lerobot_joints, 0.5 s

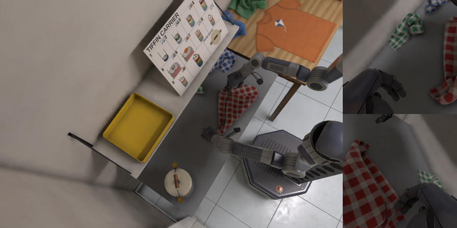R joints -7 18 1 61 32 -58 -62, 507 -70 79, 0 0 -100, 57 82 0, 37, tips 15 21 124, 24 73 125, 6 73 125, -10 40 66, -21 39 60. L joints 62 4 -47 82 27 -55 -43, 466 255 96, 0 0 -100, -95 32 0, 30, tips 15 -25 124, 24 -69 125, 6 -71 125, -10 -40 66, -21 -39 59. Torso joints 793. Base. Camera 296 580 1484, 29 -21 -93, -82 -56 -13
{"right_j1.pos": -6.5, "right_j2.pos": 18.3, "right_j3.pos": 0.9, "right_j4.pos": 61.4, "right_j5.pos": 32.3, "right_j6.pos": -57.9, "right_j7.pos": -61.9, "right_grip.pos": 39, "right_thumb_x.pos": 14.9, "right_thumb_y.pos": 20.5, "right_thumb_z.pos": 124.1, "right_index_x.pos": 23.9, "right_index_y.pos": 72.5, "right_index_z.pos": 125.1, "right_middle_x.pos": 6.2, "right_middle_y.pos": 72.6, "right_middle_z.pos": 125.1, "right_ring_x.pos": -9.9, "right_ring_y.pos": 40.2, "right_ring_z.pos": 65.9, "right_little_x.pos": -21.1, "right_little_y.pos": 39.4, "right_little_z.pos": 59.9, "left_j1.pos": 62.3, "left_j2.pos": 4.5, "left_j3.pos": -47.3, "left_j4.pos": 81.6, "left_j5.pos": 27.5, "left_j6.pos": -55.2, "left_j7.pos": -42.9, "left_grip.pos": 31, "left_thumb_x.pos": 15.2, "left_thumb_y.pos": -24.9, "left_thumb_z.pos": 123.8, "left_index_x.pos": 23.8, "left_index_y.pos": -69.5, "left_index_z.pos": 125.3, "left_middle_x.pos": 6.1, "left_middle_y.pos": -70.6, "left_middle_z.pos": 124.8, "left_ring_x.pos": -10.3, "left_ring_y.pos": -40.3, "left_ring_z.pos": 65.7, "left_little_x.pos": -21.5, "left_little_y.pos": -39.2, "left_little_z.pos": 59.3, "t1.pos": 792.6, "forward.pos": 0.0, "left.pos": 0.0, "turn_left.pos": 0.0}

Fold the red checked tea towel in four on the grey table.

{"right_j1.pos": -4.9, "right_j2.pos": 22.5, "right_j3.pos": -0.6, "right_j4.pos": 53.0, "right_j5.pos": 37.5, "right_j6.pos": -62.3, "right_j7.pos": -77.3, "right_grip.pos": 38, "right_thumb_x.pos": 14.9, "right_thumb_y.pos": 20.4, "right_thumb_z.pos": 124.1, "right_index_x.pos": 23.9, "right_index_y.pos": 72.7, "right_index_z.pos": 125.1, "right_middle_x.pos": 6.1, "right_middle_y.pos": 72.9, "right_middle_z.pos": 125.1, "right_ring_x.pos": -10.0, "right_ring_y.pos": 40.1, "right_ring_z.pos": 65.8, "right_little_x.pos": -21.6, "right_little_y.pos": 39.3, "right_little_z.pos": 59.5, "left_j1.pos": 53.5, "left_j2.pos": 4.1, "left_j3.pos": -51.4, "left_j4.pos": 73.9, "left_j5.pos": 19.5, "left_j6.pos": -42.0, "left_j7.pos": -26.9, "left_grip.pos": 29, "left_thumb_x.pos": 15.2, "left_thumb_y.pos": -25.2, "left_thumb_z.pos": 124.9, "left_index_x.pos": 23.8, "left_index_y.pos": -68.1, "left_index_z.pos": 125.3, "left_middle_x.pos": 6.1, "left_middle_y.pos": -69.0, "left_middle_z.pos": 125.1, "left_ring_x.pos": -10.4, "left_ring_y.pos": -40.3, "left_ring_z.pos": 65.7, "left_little_x.pos": -21.4, "left_little_y.pos": -38.7, "left_little_z.pos": 58.9, "t1.pos": 792.6, "forward.pos": -0.1, "left.pos": 0.0, "turn_left.pos": 0.0}
